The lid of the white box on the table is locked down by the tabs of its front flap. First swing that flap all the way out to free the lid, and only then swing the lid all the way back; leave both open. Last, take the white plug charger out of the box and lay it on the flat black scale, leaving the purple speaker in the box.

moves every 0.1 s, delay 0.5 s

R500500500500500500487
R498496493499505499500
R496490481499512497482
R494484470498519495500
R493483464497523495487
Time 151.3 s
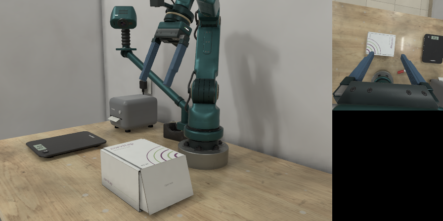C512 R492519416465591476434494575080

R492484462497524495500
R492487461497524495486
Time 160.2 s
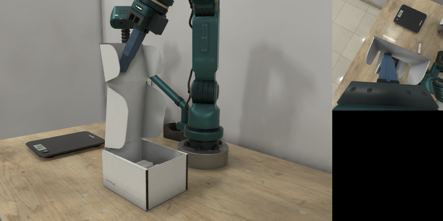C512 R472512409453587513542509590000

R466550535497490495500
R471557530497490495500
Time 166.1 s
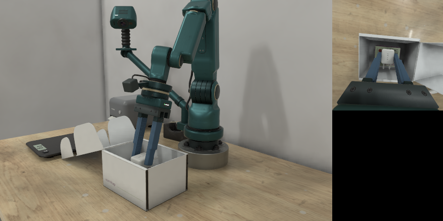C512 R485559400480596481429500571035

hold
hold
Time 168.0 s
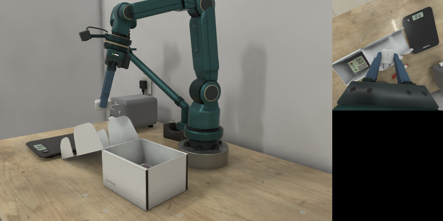C512 R455537435474596498480496598035

R460531546499521502500
R461535545499521502500
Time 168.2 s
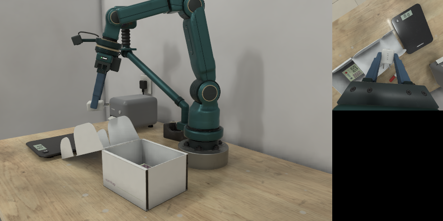C512 R446540445474596503497496600035

R465540540499519502500
R471543535499515502500
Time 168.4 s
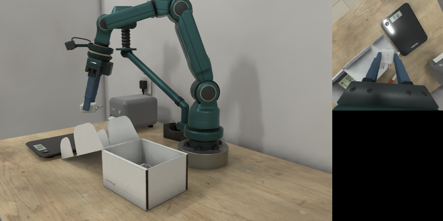C512 R439544454474596506509497600035

R477543526499511501500
R484540518499507500500
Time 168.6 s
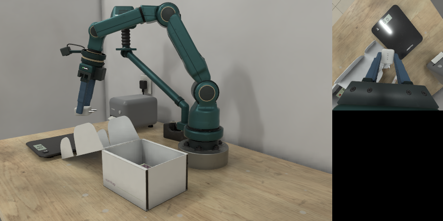C512 R432548461474596508521498598035

R490533511
R495525506
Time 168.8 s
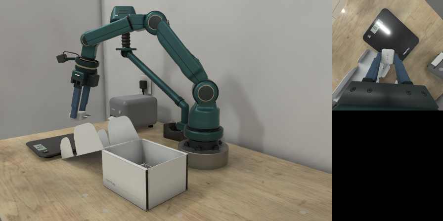C512 R426554468475596510532499595035

R498517502
R500511500
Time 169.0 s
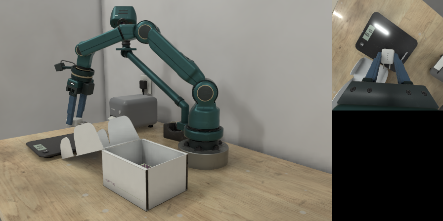C512 R422562473475596511539499592035

hold
hold
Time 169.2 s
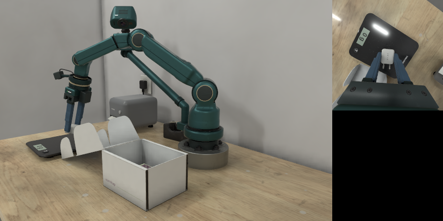C512 R420566475475596511541500591035

R500501500
hold
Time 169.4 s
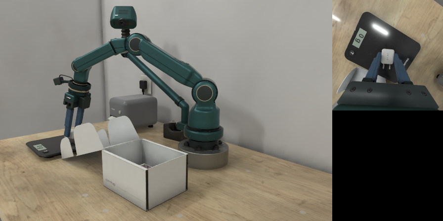C512 R419571476475596511542500591035

hold
R500500500500500500523
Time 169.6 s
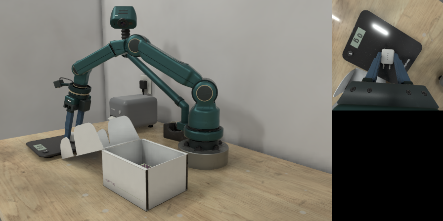C512 R420572476475596511542500591035

hold
hold
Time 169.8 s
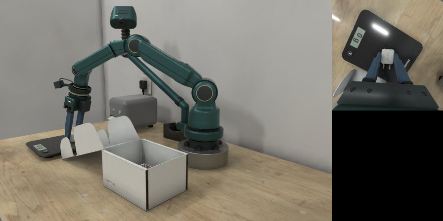C512 R420572476475596511542500591035

hold
R500499500
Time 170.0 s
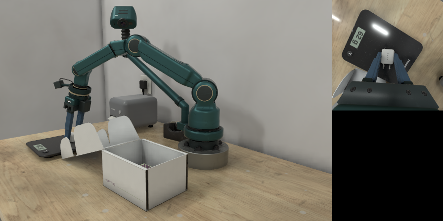C512 R420572476475596511541500591035

R501492499
R502482499500500500510
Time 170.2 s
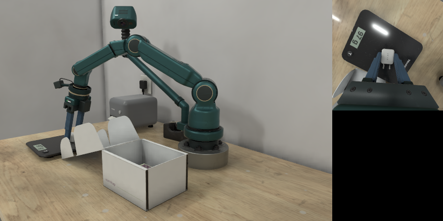C512 R420572476475596511541500591058

R504467498
R506455497500500500512
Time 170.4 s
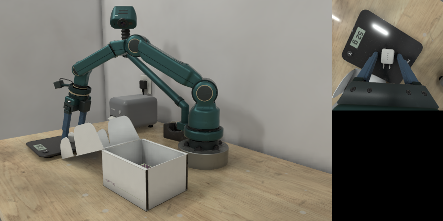C512 R420572476475596511542500591058

R507447496
R507446496
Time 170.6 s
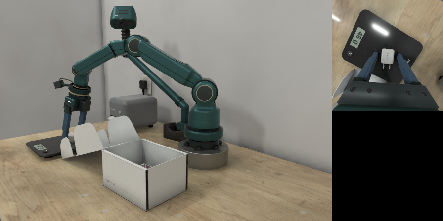C512 R420572476475596511542500591058

R505461498
R503479499
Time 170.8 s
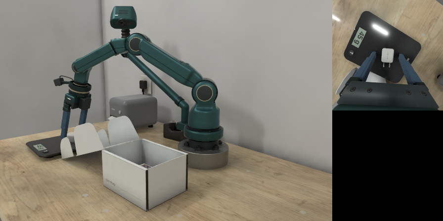C512 R420568476475596511542500591068

hold
hold
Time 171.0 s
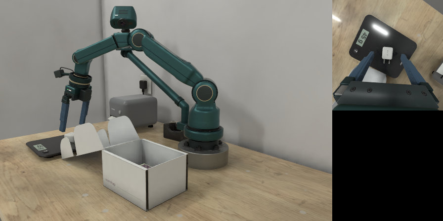C512 R421559475475596512541500591080

hold
hold
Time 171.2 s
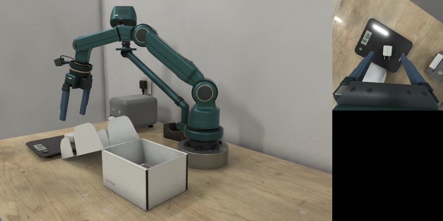C512 R422552475475596512541500591080

hold
hold
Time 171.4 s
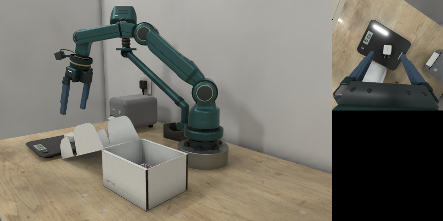C512 R423549475475596511542500591080

hold
hold
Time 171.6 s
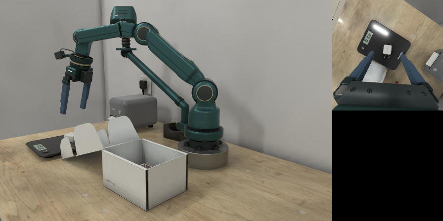C512 R423549475475596511542500591080

hold
hold
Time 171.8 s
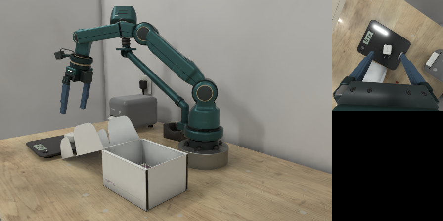C512 R423549475475596511542500591080

hold
hold
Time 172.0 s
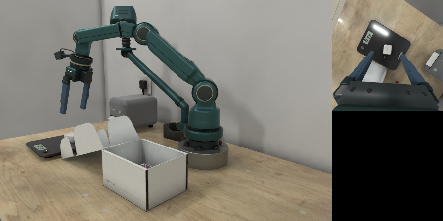C512 R423549475475596511542500591080

hold
hold
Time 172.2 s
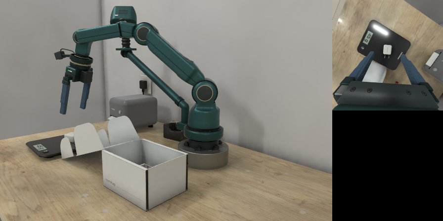C512 R423549475475596511542500591080

done
